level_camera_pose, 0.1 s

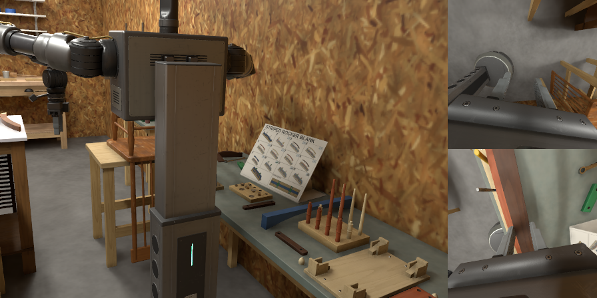R -113 475 1913, -1 100 3, 87 0 50, 31. L -652 377 1513, 0 100 0, -19 0 98, 48. Base. Camera 667, 1 27 96, 100 -5 0
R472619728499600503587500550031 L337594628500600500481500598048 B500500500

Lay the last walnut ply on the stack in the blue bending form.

R467621721497600505586500550000
